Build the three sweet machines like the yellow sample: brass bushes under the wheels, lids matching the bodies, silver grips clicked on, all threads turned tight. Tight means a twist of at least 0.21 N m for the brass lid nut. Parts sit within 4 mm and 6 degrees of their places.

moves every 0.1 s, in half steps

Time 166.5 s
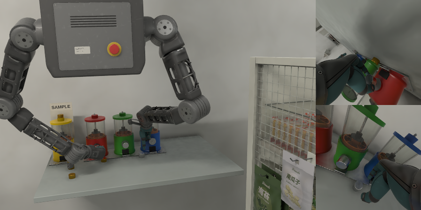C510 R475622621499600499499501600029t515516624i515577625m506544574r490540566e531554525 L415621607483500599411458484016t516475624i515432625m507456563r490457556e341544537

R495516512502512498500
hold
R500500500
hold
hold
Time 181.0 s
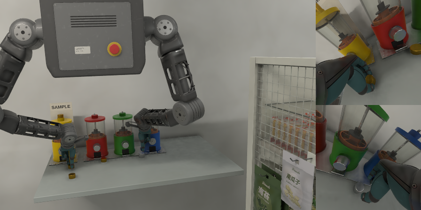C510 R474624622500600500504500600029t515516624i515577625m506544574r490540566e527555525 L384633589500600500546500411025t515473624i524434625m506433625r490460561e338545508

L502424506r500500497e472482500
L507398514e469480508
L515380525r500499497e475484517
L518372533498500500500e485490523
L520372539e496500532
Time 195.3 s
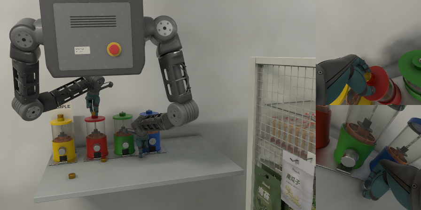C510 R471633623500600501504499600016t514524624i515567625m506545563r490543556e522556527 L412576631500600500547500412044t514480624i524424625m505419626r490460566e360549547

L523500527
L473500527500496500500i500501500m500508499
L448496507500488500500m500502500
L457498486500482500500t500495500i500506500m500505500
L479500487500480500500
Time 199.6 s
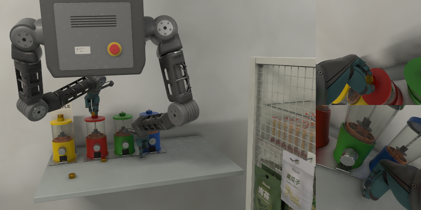C510 R471633623500600500504500600016t515524624i515567625m506545563r490543556e522556527 L409576633501600500558499418027t515475624i524434626m506432625r490460566e363550547

Lt502478493i498513496m499511496
Lt502476492i498514495m499511495r500500497
L498498500500504502500t502473491i498515495m499513495r500500497
L498498500500526502500t502471489i498517494m500514494e466492498
L498498500500552500500t502469488i497517494m500514494r500500497
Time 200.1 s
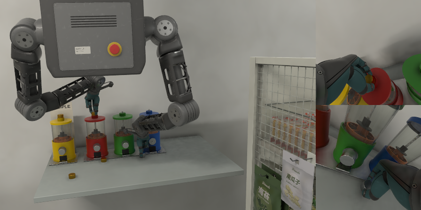C510 R471633622500600500504500600016t515524624i515567625m506545563r490543556e522556527 L409576633500600500548500412022t517472624i525436625m506434624r490460561e361549547

L496496500500568500500
L498496500500570500500r500499497
L500496500500560500500
L502496500500546498500t492470488i498519493m500510495r500499498
L504496500500528498500
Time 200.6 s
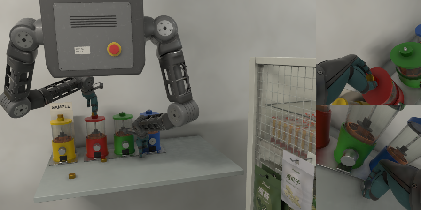C510 R471633622500600500504500600016t515524624i515567625m506545563r490543556e522556527 L408576633500600499502499400020t526471623i523435626m506437624r490458557e347545544

Lt487471488m500510496r500499499
Lt486471488r500499499
Lt485471488
Rt501521494
L502496500500500500500t494486496i499510497m500505498
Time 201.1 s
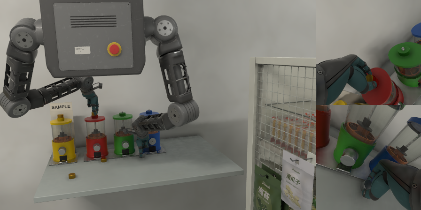C510 R471633622500600500504500600016t515524624i515567625m506545563r490543556e522556527 L409576633500600499500499400021t524471624i524435626m505436625r490457556e346544544

L500498500500494500500t501500500i499500500m500501500
L500498500500484500500t502502500i499498500m500498500
L500498500500470500500t501504500i499496500m500497500
L500500500500454500500t497508500i500491500m501491500r500501503e538514508
L500500500500440500500t493509500m501490500r500501505
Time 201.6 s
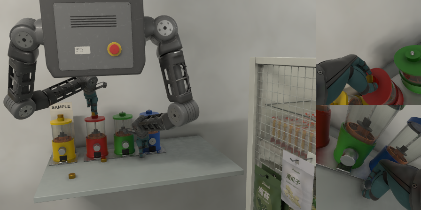C510 R471633622500600500504500600016t515524624i515567625m506545563r490543556e522556527 L409576633500600500525500403034t524478624i523428626m505429625r490458558e351546545

L500500500500438500500t490496500i501506499m501499500r500502509
L502500498500442500500t492495500i500506499m501500500
L500502498500458500500i500506500m501500500r500501505
Lt499501500i500504500
L498500500500494502500t500495499i500502499m500503499
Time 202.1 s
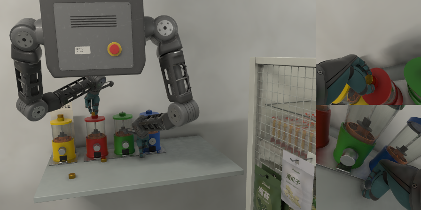C510 R471633622500600500504500600016t515524624i515567625m506545563r490543556e522556527 L409576633501600500558499418031t515475624i524432626m507426625r490460566e363549547

Lt501487497i499506498m499508498r500500497
L500500500t501485496i499506498m499509498
Lt501487497r500500497
L498498502500516500500t502484496i499509498m500505499r500500497
L498498502500542500500t502481494i498511497m500507498r500500497
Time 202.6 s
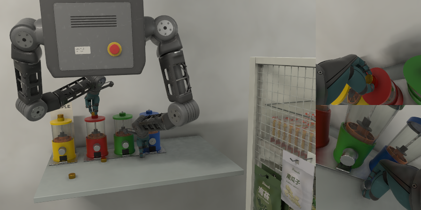C510 R471633622500600500504500600016t515524624i515567625m506545563r490543556e522556527 L409576633500600500552500415025t516473624i524434625m506433624r490460562e362549547

L498498502500562500500t502477493i498512497m500508498r500500497e435482488
L498498502500570500500t502474491i498513496m500509497r500500497
L500496502500564500500t501472489i498515495m500510496
L500496502500554498500t501470488i498516495r500499497
L500496502500536498500t500471488
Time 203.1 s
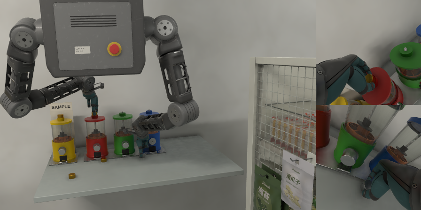C510 R471633622500600500504500600016t515524624i515567625m506545563r490543556e522556527 L409576633500600499507499400023t518471624i523434625m506434624r490460558e347545544

L500496502500518498500t499471489m500510496
Lt497472489r500499499
hold
hold
L502496502502518500500t495472488r500499499
L502496502502534500500
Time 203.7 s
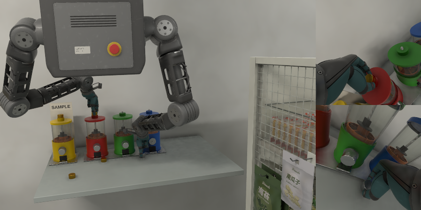C510 R471633622500600500504500600016t515524624i515567625m506545563r490543556e522556527 L409576633500600499496499400022t519471624i523434625m505434624r490458556e345544544

L500496502500542500500
L500496504500542500500
L500496504500544500500
L500496504500544500500t494472489
L500496504500544500500
